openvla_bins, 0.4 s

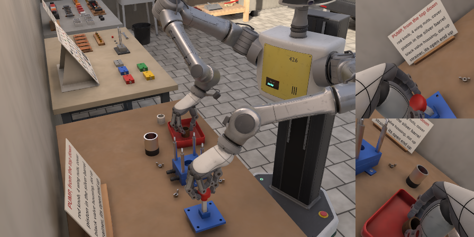R 31 44 1398, 4 86 51, -94 21 -28, 23, tips 15 27 134, 25 62 135, 7 71 135, -11 61 132. L 73 200 966, 5 86 50, 94 -21 27, 28, tips 15 -27 134, 25 -72 135, 7 -71 135, -11 -47 60. Camera 785, -5 -86 -51

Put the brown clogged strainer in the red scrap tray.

128 128 128 128 128 128 71 129 113 131 129 137 131 128 134 130 128 132 129 128 128 128 128 128 128 32 128 128 128 128 128 128 128 128 128 128 128 128
